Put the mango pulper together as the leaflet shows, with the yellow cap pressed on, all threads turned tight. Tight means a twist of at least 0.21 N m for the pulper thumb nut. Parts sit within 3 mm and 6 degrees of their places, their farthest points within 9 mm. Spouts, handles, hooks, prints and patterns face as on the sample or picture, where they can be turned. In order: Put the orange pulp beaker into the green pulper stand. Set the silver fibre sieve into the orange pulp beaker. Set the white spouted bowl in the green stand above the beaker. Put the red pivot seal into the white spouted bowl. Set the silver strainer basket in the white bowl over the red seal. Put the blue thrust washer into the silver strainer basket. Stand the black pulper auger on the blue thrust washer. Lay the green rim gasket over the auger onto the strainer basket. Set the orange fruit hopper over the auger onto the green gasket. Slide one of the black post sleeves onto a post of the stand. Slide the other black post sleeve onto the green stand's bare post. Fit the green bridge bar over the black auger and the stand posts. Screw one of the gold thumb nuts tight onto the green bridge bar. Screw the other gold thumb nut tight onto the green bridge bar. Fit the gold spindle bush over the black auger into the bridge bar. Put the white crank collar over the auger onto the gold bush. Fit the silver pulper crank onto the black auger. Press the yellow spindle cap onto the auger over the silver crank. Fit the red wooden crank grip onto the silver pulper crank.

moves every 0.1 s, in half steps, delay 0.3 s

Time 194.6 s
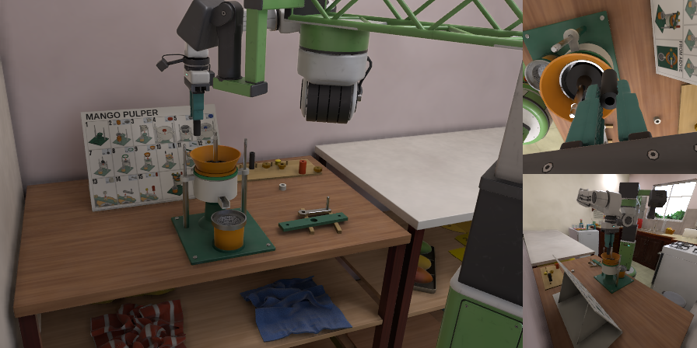C524 R459600567499600501467499594018e539536594

R491524471500498500500e475508500
R497524490
hold
hold
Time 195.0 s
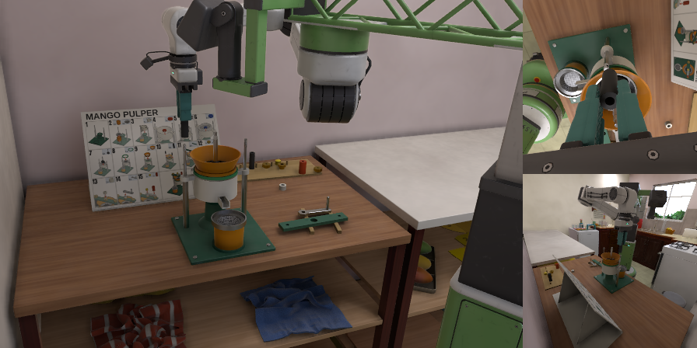C524 R454598552500600500465500594018e527535593

hold
R500502500
R503508501
R503512501
R500512500
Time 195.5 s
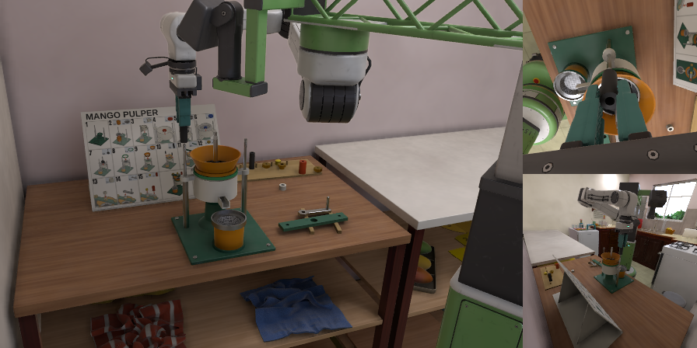C524 R454600552500600500464500593018e525537593

hold
hold
hold
R502522499
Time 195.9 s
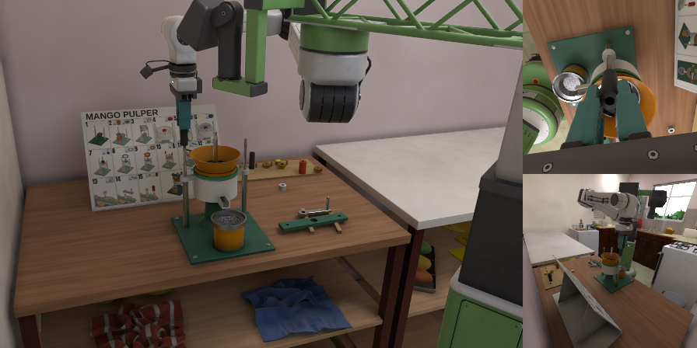C524 R454602552500600500464500593018e525538594

R502546499
R500562500
R500566500
R500566500
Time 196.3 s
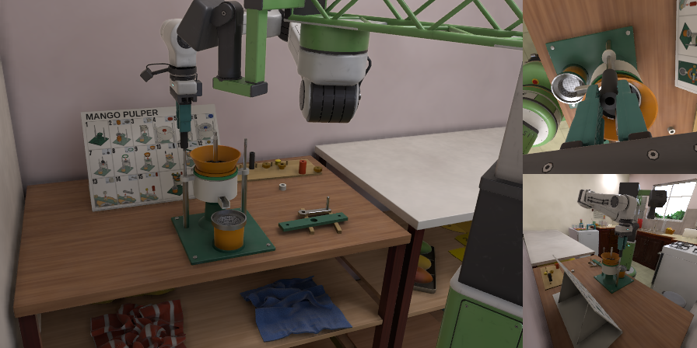C524 R454606552500600500464500593018e525539594

R500560500
R500544500
R500526500500500500510
R500512500
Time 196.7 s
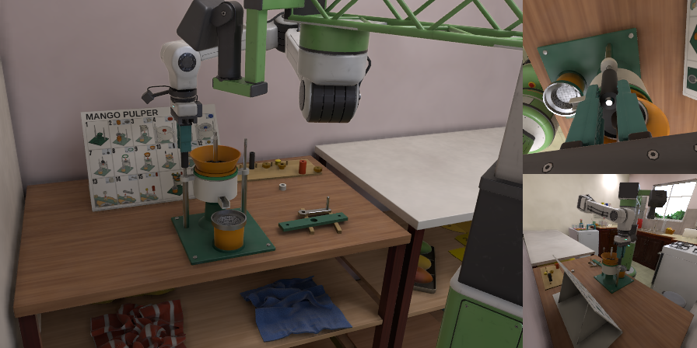C524 R454619552500600500464500593018e523546596

hold
hold
hold
hold
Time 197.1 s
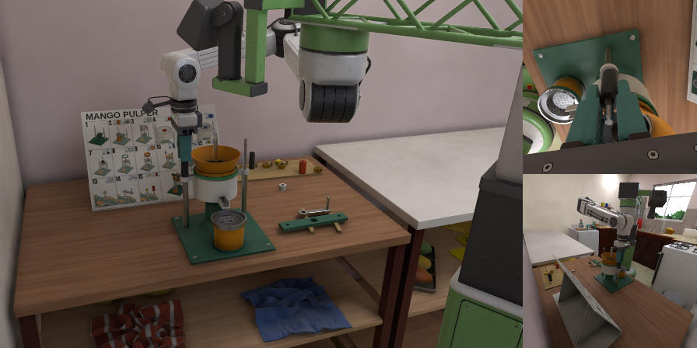C524 R454625552500600500464500593018e522550596

hold
hold
R500474500
R501448502
R507426510
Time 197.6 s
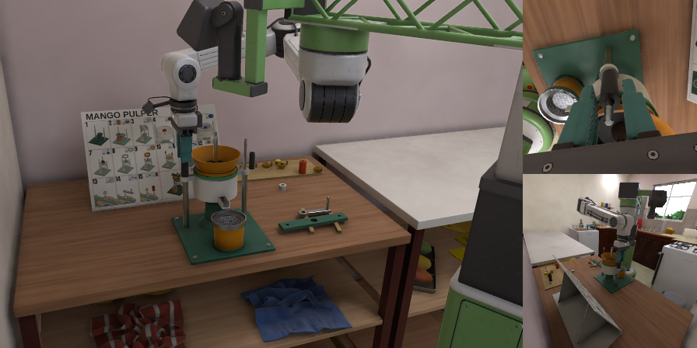C524 R454625552500600500464500593028e522550596

R516422526
R531454554
R542498579
R546526595
